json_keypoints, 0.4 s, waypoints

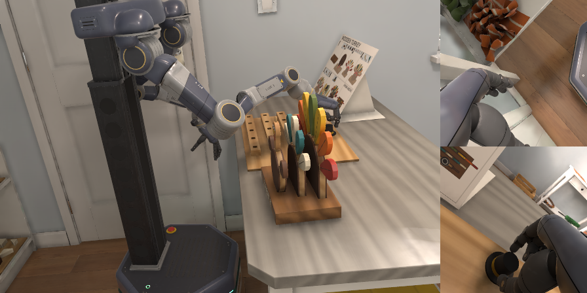R 625 32 800, 15 2 -99, 97 18 16, 23, tips 16 20 125, 15 72 126, 6 44 74, -10 40 66, -22 39 59. L 92 360 562, -42 0 -91, -91 0 42, 96, tips 15 12 123, 21 -106 124, 4 -106 125, -13 -107 122, -28 -104 102. Base. Camera 469 -1275 1310, -17 90 -40, 99 13 -11
{"right": {"points": [606.1, 29.8, 918.6, 603.7, 28.4, 796.8, 645.5, 35.9, 803.4], "thumb": [15.7, 19.7, 124.6], "index": [15.4, 71.9, 126.0], "middle": [6.1, 43.6, 74.1], "ring": [-9.8, 40.1, 66.0], "little": [-21.6, 39.3, 59.4]}, "left": {"points": [142.6, 360.0, 671.0, 39.5, 360.0, 586.6, 144.7, 360.0, 537.7], "thumb": [15.1, 12.1, 123.1], "index": [21.1, -105.7, 124.2], "middle": [4.0, -106.2, 125.3], "ring": [-12.5, -106.9, 121.5], "little": [-28.1, -104.4, 102.2]}, "base": [0.0, 0.0, 0.000]}

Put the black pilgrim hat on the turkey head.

{"right": {"points": [606.1, 29.7, 913.3, 613.9, 30.2, 793.1, 635.4, 34.1, 796.5], "thumb": [14.7, 24.9, 124.6], "index": [15.4, 62.3, 126.0], "middle": [6.6, 44.0, 74.0], "little": [-20.9, 38.9, 59.5]}, "left": {"points": [142.7, 359.9, 670.9, 39.5, 360.0, 586.5, 144.7, 360.1, 537.6]}, "base": [0.0, 0.1, 0.000]}
